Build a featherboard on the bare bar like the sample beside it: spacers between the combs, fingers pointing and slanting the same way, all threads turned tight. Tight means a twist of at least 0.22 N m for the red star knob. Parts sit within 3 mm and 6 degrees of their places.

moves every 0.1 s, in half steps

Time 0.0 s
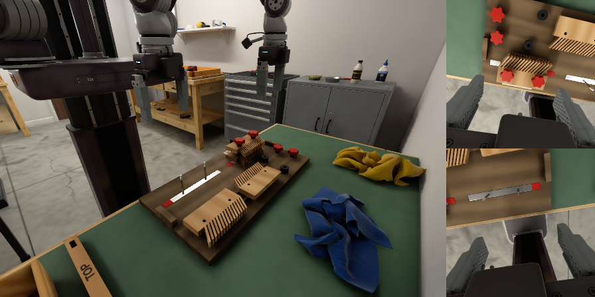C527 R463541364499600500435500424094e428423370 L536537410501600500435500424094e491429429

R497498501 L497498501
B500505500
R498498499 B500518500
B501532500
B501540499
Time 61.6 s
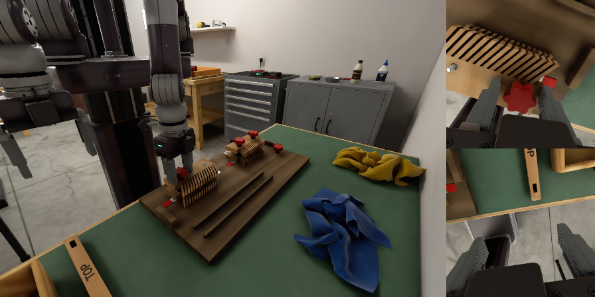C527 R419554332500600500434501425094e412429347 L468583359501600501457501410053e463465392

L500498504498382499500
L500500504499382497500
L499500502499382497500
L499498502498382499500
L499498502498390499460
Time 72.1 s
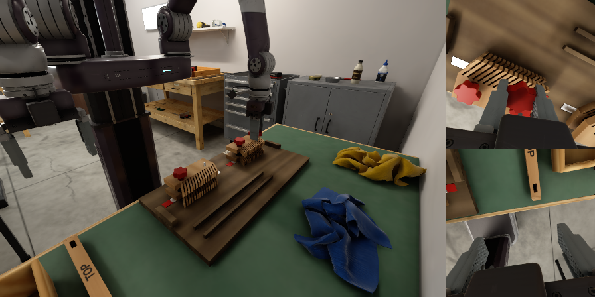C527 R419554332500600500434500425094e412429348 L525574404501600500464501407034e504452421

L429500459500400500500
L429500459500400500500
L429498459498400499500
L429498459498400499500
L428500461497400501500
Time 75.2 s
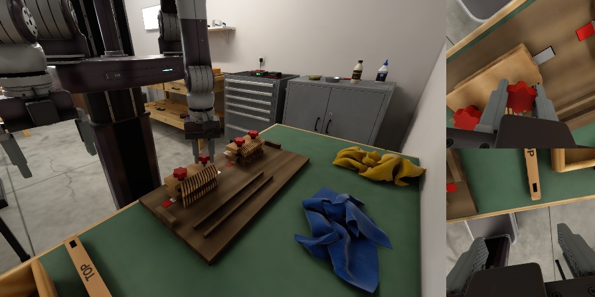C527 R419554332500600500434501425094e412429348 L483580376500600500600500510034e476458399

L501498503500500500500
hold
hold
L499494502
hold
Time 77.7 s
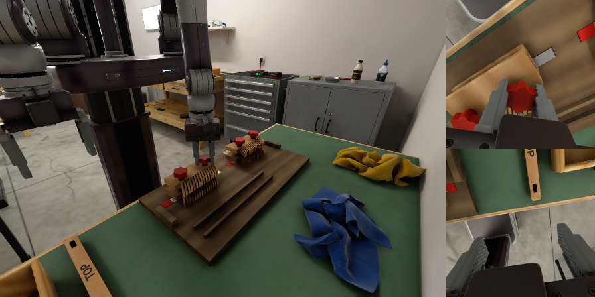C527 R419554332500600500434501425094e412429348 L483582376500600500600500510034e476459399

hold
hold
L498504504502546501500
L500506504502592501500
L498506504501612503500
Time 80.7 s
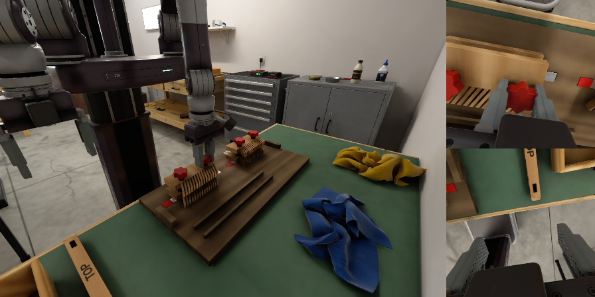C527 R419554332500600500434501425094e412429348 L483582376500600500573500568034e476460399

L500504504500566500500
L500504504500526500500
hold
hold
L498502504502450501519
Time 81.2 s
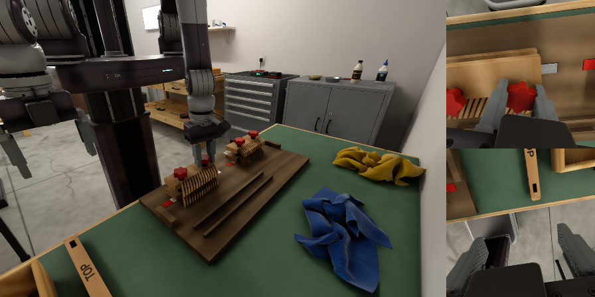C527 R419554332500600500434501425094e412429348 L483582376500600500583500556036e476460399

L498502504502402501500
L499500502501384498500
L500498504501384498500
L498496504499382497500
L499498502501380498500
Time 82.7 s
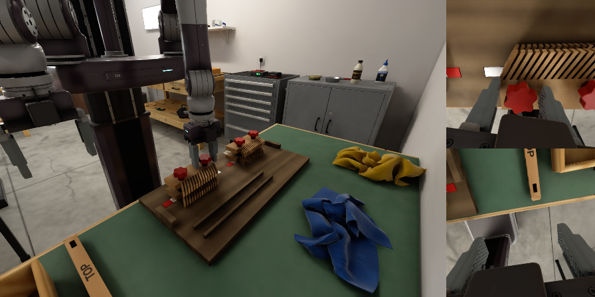C527 R419554332500600500434501425094e412429348 L483583376500600501427501432053e476460399

L499498502500382500500
L501498503498382499500
L501498503499382497500
L499498502501382498500
L499498502500382500500
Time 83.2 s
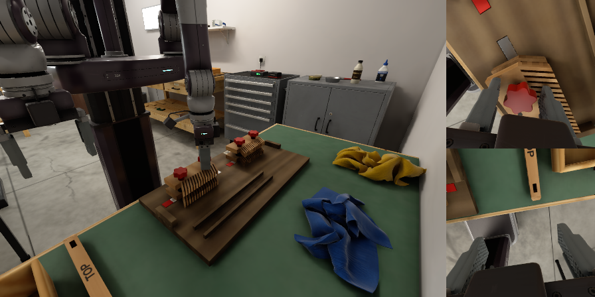C527 R419554332500600500434501425094e412429348 L483582376500600501528501404053e476460399

L498500504500382500500
L501500503501382498500
L501498503501390498460
L499498502499432497460
L498498504498482499462
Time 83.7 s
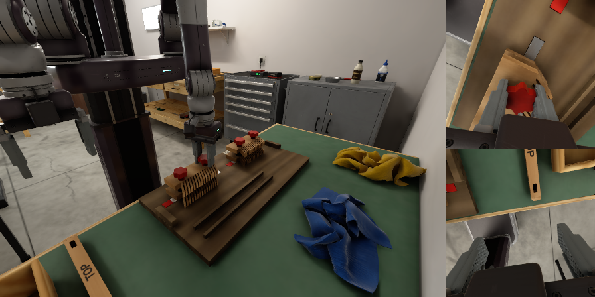C527 R419554332500600500434501425094e412429348 L483583376500600500591500458034e476460399

L499498502500544500500
L499498502500594500500
L499498502499616502500
L499498502501618503500
L499498502501618503500
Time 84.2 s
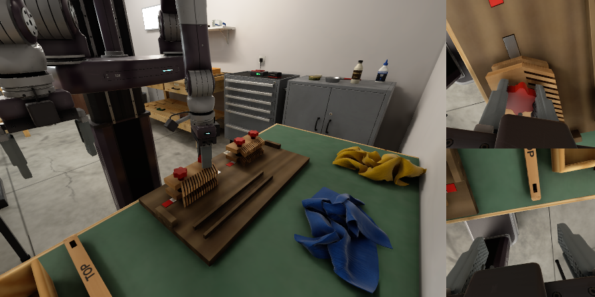C527 R419554332500600500434501425094e412429348 L483583376500600501524501403034e476460399

L498498504499618502500
L498498504499618502500
L498498504501618503500
L498498504501618503500
L500498504501618503500
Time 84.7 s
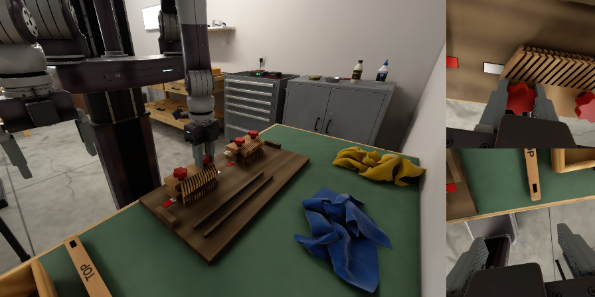C527 R419554332500600500434501425094e412429348 L483583376501600500424500435034e476460399

L500498504501618503500
L499498506501618503500
L499498506502618501500
L499498506502618501500
L498498504502620501500
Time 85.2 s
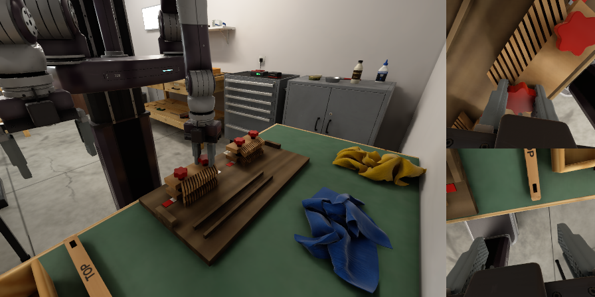C527 R419554332500600500434501425094e412429348 L483583376500600499408500539034e476460399

L498498504502618501500
L500498504502618501500
L500498504503620499500
L500498504503618499500
L500498504503618499500
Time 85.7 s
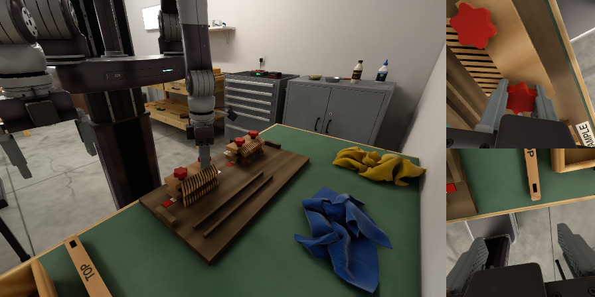C527 R419554332500600500434501425094e412429348 L483583376499600499482500598034e476460399

L501500503502618501500
L501498503502620501500
L501498503501620498500
L499500502501610498500
L499498502501568498500
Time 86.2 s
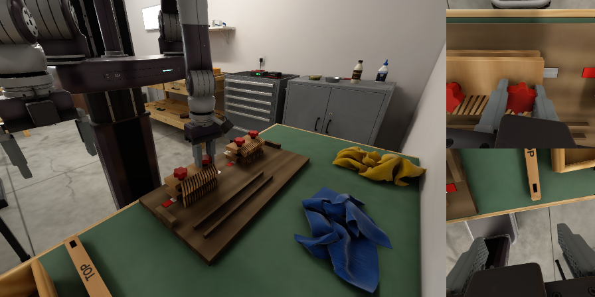C527 R419554332500600500434501425094e412429348 L483583376499600500582501557034e476460399

L499498502503526499500
hold
hold
L501498503501450498519
L501498503502400496500
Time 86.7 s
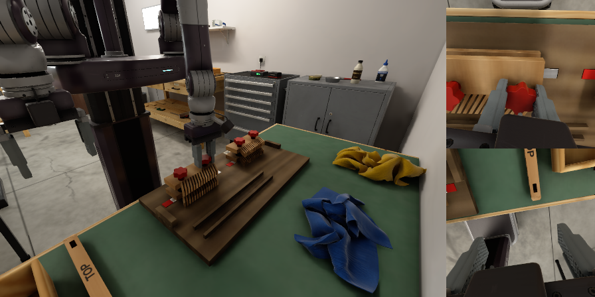C527 R419554332500600500434501425094e412429348 L483583376499600500570501571050e476460399

L501498503502382496500
L501498503501380498500
L501498503501380498500
L498498504501380498500
L498498504501382498500
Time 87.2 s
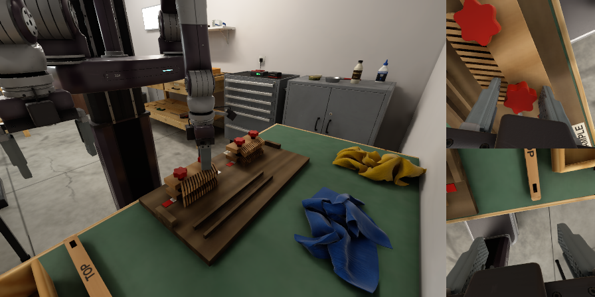C527 R419554332500600500434501425094e412429348 L483583376500600500477500597053e476460399

L499498502501382498500
L501500503501380498500
L501500503498380499500
L501498503498382499500
L499498502501382498500
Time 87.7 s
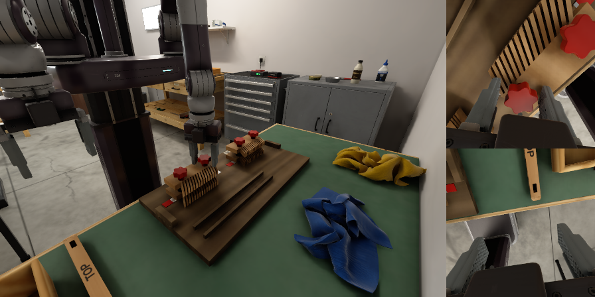C527 R419554332500600500434501425094e412429348 L483583376500600500401500512053e476460399

L498498504501382498500
L499498502501382498500
L499498502500380500500
L501500503498382499500
L501498503499382497500
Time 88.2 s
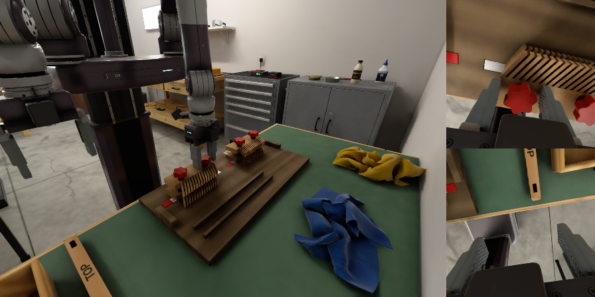C527 R419554332500600500434501425094e412429348 L483583376500600500445500416053e476460399

L498498504501380498500
L499498502501380498500
L499500502499382497500
L499500502499382497500
L500498504498382499500
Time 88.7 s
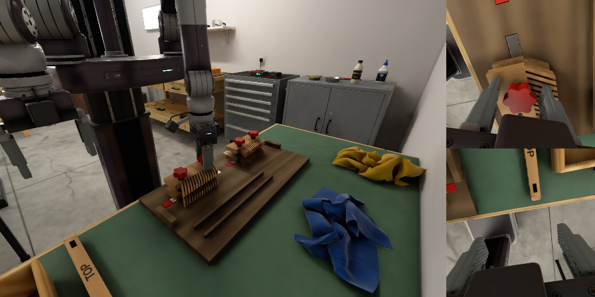C527 R419554332500600500434501425094e412429348 L483583376500600501551500414053e475460399

L501498503498382499500
L499498502501390498460
L499498502500430500460
L499498502500482500460
L501498503500544500500
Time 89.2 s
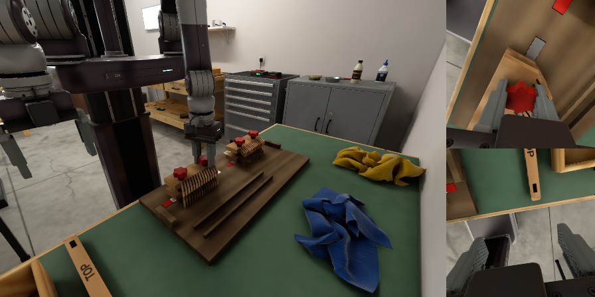C527 R419554332500600500434501425094e412429348 L483583376500600501590500456035e476460399

L501498503499594502500
L501498503499616502500
L498498504499620502500
L498498504499620502500
L499498502499620502500
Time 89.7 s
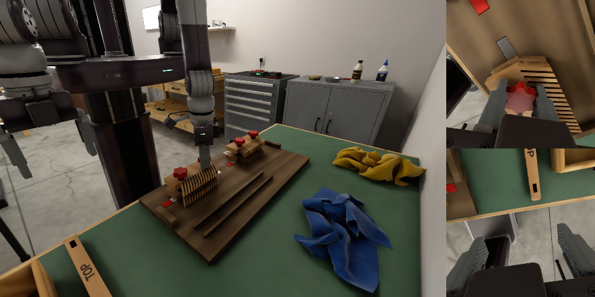C527 R419554332500600500434501425094e412429348 L483583376500600500505500400035e476460399

L501498503499618502500
L501498503499618502500
L499498502499618502500
L499498502499618502500
L498498504501618503500
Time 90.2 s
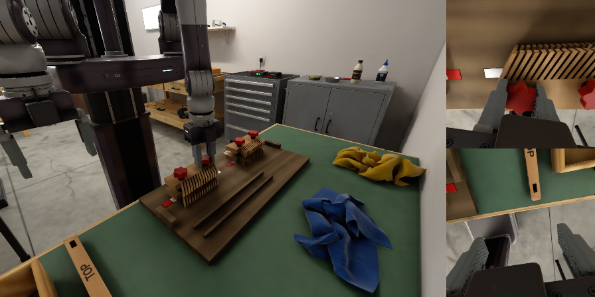C527 R419554332500600500434501425094e412429348 L483583376501600500413501451035e476460399

L498498504501620503500
L498498504501620503500
L498498504501618503500
L498498504499618502500
L498498504501620503500
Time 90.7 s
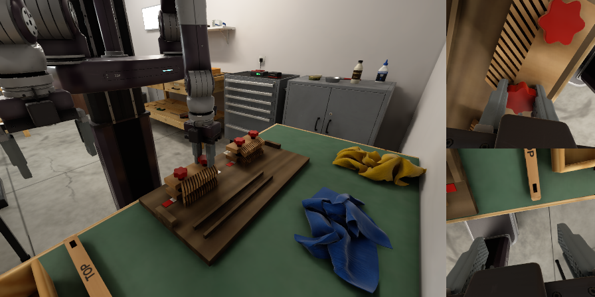C527 R419554332500600500434501425094e412429348 L483583376501600500418500557034e475460399

L501498503501620503500
L500498504501620503500
L498498504501620503500
L498500504501618503500
L498500504502618501500
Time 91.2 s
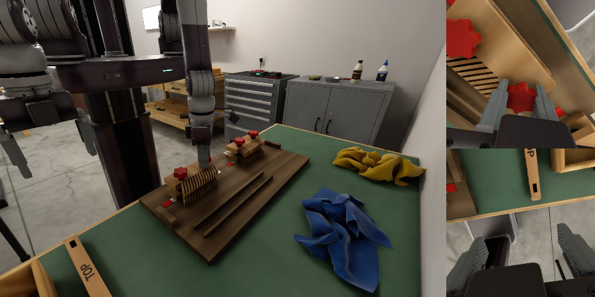C527 R419554332500600500434501425094e412429348 L483583376500600499515501599034e476460399

L498500504502618501500
L500498504502620501500
L500498504503612499500
L500498504503570499500
L501498503503526499500
